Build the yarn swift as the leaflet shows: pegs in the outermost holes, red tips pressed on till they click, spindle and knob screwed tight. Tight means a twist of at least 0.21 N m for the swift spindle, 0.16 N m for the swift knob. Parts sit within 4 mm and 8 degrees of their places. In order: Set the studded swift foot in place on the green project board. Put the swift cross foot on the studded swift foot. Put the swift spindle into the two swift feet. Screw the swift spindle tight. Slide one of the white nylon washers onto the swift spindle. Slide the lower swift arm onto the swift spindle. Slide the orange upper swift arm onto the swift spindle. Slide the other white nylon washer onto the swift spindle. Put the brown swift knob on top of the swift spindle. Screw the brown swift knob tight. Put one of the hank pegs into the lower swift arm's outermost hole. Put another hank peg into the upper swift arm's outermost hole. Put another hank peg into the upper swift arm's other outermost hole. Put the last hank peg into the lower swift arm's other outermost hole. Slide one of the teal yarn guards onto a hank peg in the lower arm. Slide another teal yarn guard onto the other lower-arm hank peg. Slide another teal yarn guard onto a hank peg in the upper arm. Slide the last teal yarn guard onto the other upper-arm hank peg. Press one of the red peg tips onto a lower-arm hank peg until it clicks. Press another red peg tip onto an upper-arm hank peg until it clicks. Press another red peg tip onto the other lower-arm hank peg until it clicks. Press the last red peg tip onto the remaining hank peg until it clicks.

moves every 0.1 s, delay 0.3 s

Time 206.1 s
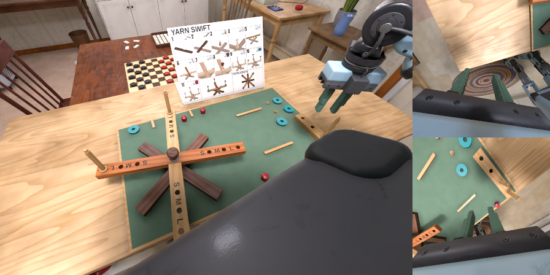C552 R588584343500600499599500487030e636542284 L382564251500600500599500485050e366543184 E470551

R519521505
R507514502
R501504500
hold
R500500500
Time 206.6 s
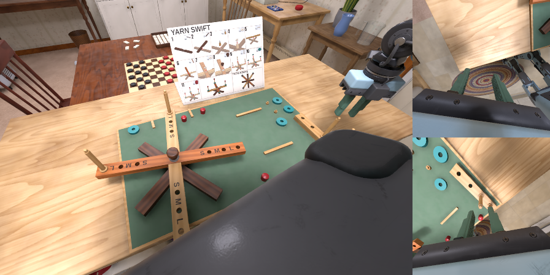C552 R604592347500600499599500487030e638541278 L382564251500600500599500485050e366543184 E470551

hold
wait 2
R499511501e500505501
R499522502e500503500
R499527503501500501500e500500500
R500529501e500502500
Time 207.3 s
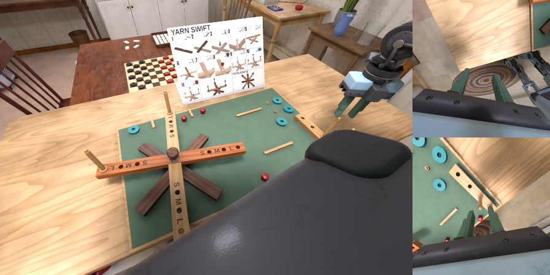C552 R604594347501600499599499487030e638542278 L382564252500600500599500485050e366543184 E470551

R500529501
R500529501
R500523500
R500515500
R500507500
